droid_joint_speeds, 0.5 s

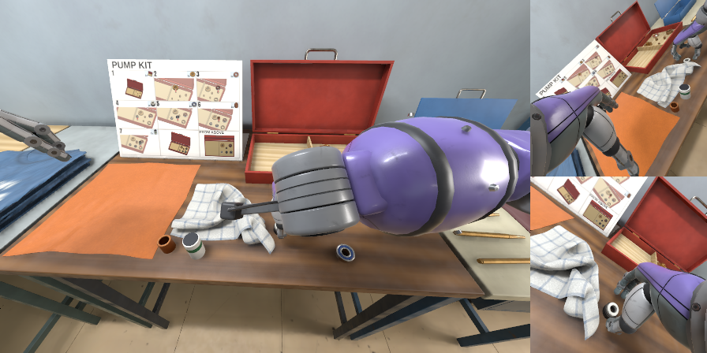R joints 126 29 -90 135 54 -99 103, 433 -17 838, 0 1 -100, 100 1 0, 46, tips 15 16 124, 24 77 125, 6 77 125, -10 41 66. L joints 141 101 -69 122 108 -84 0, 378 369 994, 0 0 -100, -91 42 0, 96, tips 15 12 123, 21 -106 124, 4 -106 125, -13 -107 122. Torso joints 264. Base. Head 3 41. Camera 212 4 1154, 75 4 -66, 5 -100 0

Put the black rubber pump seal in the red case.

[-0.07, 0.00, -0.07, -0.01, -0.12, 0.03, 0.01, 0.57, 0.000, 0.001, 0.001, 0.000, -0.001, 0.001, 0.000, -0.002, 0.000, 0.000, 0.000, 0.000, 0.00, 0.00, 0.00, 0.00, 0.00, 0.00, 0.00, 0.00, 0.000, 0.000, 0.000, 0.000, 0.000, 0.000, 0.000, 0.000, 0.000, 0.000, 0.000, 0.000, 0.000, 0.000, 0.000, 0.000, 0.00, 0.00]
